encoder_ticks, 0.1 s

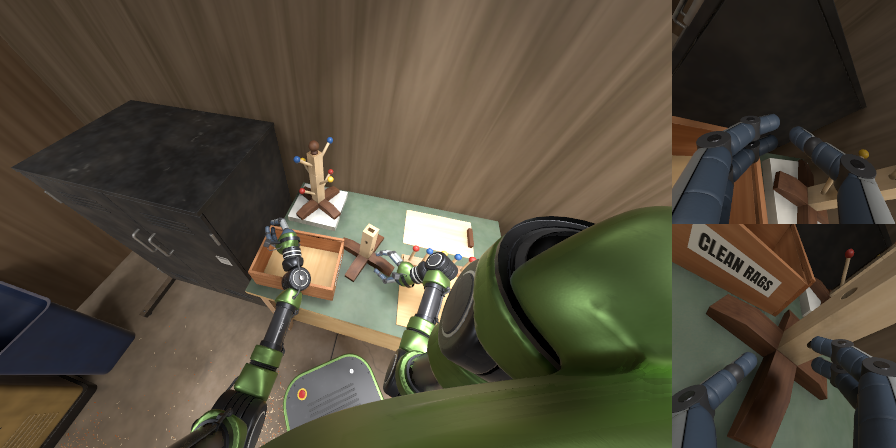R joints 50 -11 103 37 -109 -48, 418 -332 84, 80 44 -40, 57 -40 72, 53, tips 0 -36 146, 12 34 146, -12 35 146. L joints -36 2 88 -123 -31 -105, 636 16 219, 92 31 -23, 37 -59 72, 10, tips 0 14 145, 12 -13 147, -12 -13 147. Torso joints 665. Camera 101 -28 882, 56 -21 -80, -36 -93 0
2619,1922,3218,2468,813,1503,53,0,-36,146,12,34,146,-12,35,146,1643,2076,3051,652,1692,856,10,0,14,145,12,-13,147,-12,-13,147,665

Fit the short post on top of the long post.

2599,1922,3238,2376,814,1395,53,0,-36,146,12,34,147,-12,34,147,1643,2076,3051,652,1692,856,10,0,14,145,12,-13,146,-12,-13,146,665
